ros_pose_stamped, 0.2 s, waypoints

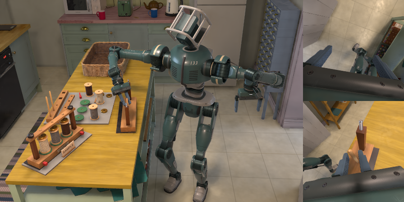R 422 -250 150, 36 62 -70, 86 -50 0, 26. L 289 441 219, 0 1 -100, 48 -87 -1, 110. Base. Camera 1825 693 1179, -75 -41 -52, -47 88 -3
right_pose: {position: {x: 0.4224, y: -0.2501, z: 0.1500}, orientation: {x: -0.799, y: -0.459, z: -0.336, w: 0.194}}
right_gripper: {position: 0.0257}
left_pose: {position: {x: 0.2889, y: 0.4414, z: 0.2192}, orientation: {x: -0.968, y: -0.250, z: -0.003, w: 0.005}}
left_gripper: {position: 0.1100}
base: {forward: 0.0000, left: 0.0000, turn_left: 0.000}

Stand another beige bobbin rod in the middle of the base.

right_pose: {position: {x: 0.4114, y: -0.2680, z: 0.1690}, orientation: {x: -0.799, y: -0.459, z: -0.336, w: 0.194}}
left_pose: {position: {x: 0.2886, y: 0.4413, z: 0.2193}, orientation: {x: -0.968, y: -0.250, z: -0.003, w: 0.005}}
